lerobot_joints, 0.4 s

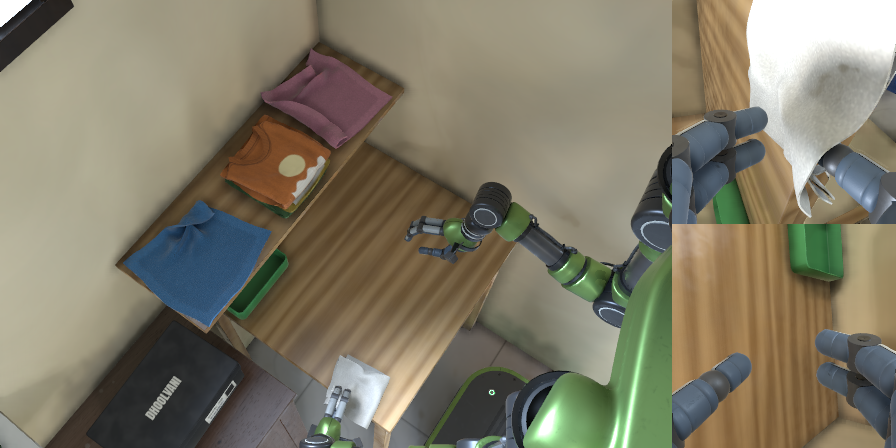R joints -4 -11 126 15 -105 -6, 485 -124 1022, 72 34 -61, 64 1 76, 40, tips 0 -30 145, 12 28 146, -12 28 147. L joints 30 0 78 23 -81 -108, 452 246 829, 28 -84 -46, -9 46 -88, 22, tips 0 20 146, 12 -19 147, -12 -19 147. Torso joints 738. Base. Camera 204 497 2493, 29 -34 -90, -81 -58 -4
{"right_j1.pos": -4.0, "right_j2.pos": -11.4, "right_j3.pos": 126.0, "right_j4.pos": 14.9, "right_j5.pos": -104.9, "right_j6.pos": -5.5, "right_grip.pos": 32, "right_thumb_x.pos": 0.0, "right_thumb_y.pos": -29.5, "right_thumb_z.pos": 145.3, "right_index_x.pos": 11.5, "right_index_y.pos": 27.8, "right_index_z.pos": 146.4, "right_middle_x.pos": -11.5, "right_middle_y.pos": 28.2, "right_middle_z.pos": 146.5, "left_j1.pos": 29.9, "left_j2.pos": -0.2, "left_j3.pos": 78.1, "left_j4.pos": 22.6, "left_j5.pos": -81.1, "left_j6.pos": -108.0, "left_grip.pos": 17, "left_thumb_x.pos": 0.0, "left_thumb_y.pos": 19.7, "left_thumb_z.pos": 145.5, "left_index_x.pos": 11.5, "left_index_y.pos": -18.8, "left_index_z.pos": 146.7, "left_middle_x.pos": -11.5, "left_middle_y.pos": -19.0, "left_middle_z.pos": 146.7, "t1.pos": 737.6, "forward.pos": 0.0, "left.pos": 0.0, "turn_left.pos": 0.0}

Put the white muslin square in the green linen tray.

{"right_j1.pos": -4.0, "right_j2.pos": -11.4, "right_j3.pos": 126.0, "right_j4.pos": 14.9, "right_j5.pos": -104.9, "right_j6.pos": -5.5, "right_grip.pos": 32, "right_thumb_x.pos": 0.0, "right_thumb_y.pos": -29.5, "right_thumb_z.pos": 145.4, "right_index_x.pos": 11.5, "right_index_y.pos": 28.3, "right_index_z.pos": 146.4, "right_middle_x.pos": -11.5, "right_middle_y.pos": 28.3, "right_middle_z.pos": 146.7, "left_j1.pos": 30.3, "left_j2.pos": 0.1, "left_j3.pos": 77.0, "left_j4.pos": 22.6, "left_j5.pos": -80.5, "left_j6.pos": -108.7, "left_grip.pos": 6, "left_thumb_x.pos": 0.0, "left_thumb_y.pos": 11.8, "left_thumb_z.pos": 145.6, "left_index_x.pos": 11.5, "left_index_y.pos": -10.1, "left_index_z.pos": 146.8, "left_middle_x.pos": -11.5, "left_middle_y.pos": -10.2, "left_middle_z.pos": 146.8, "t1.pos": 737.6, "forward.pos": 0.0, "left.pos": 0.0, "turn_left.pos": 0.0}
